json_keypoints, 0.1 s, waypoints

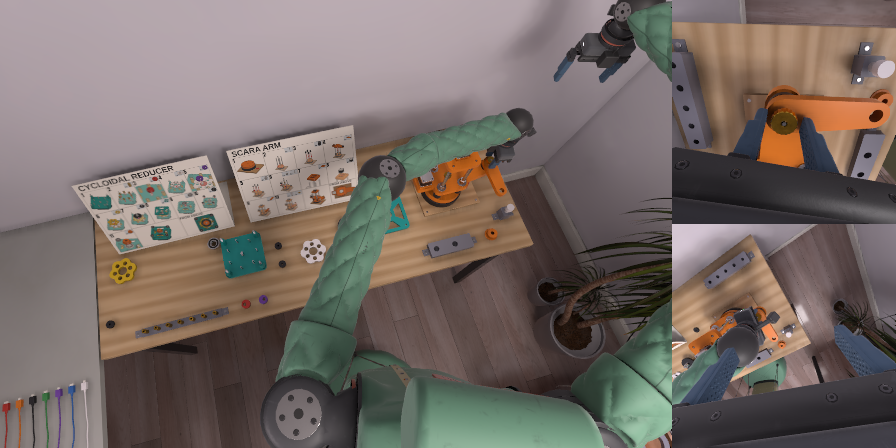R 944 -407 517, 0 0 -100, 5 -100 0, 110. L 885 -297 169, 0 -1 -100, -99 -14 0, 38. Base. Camera 170 178 1329, 35 3 -94, 8 -100 0
{"right": {"points": [943.3, -406.4, 637.3, 940.2, -341.6, 517.2, 947.0, -471.5, 517.4]}, "left": {"points": [885.4, -296.2, 288.9, 856.4, -301.4, 168.9, 914.2, -293.5, 168.8]}, "base": [0.0, 0.0, 0.000]}

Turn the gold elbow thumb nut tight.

{"right": {"points": [943.5, -405.8, 637.5, 939.7, -341.3, 517.3, 947.2, -471.1, 517.8]}, "left": {"points": [884.6, -296.1, 289.2, 855.8, -301.4, 169.3, 913.5, -293.2, 169.2]}}
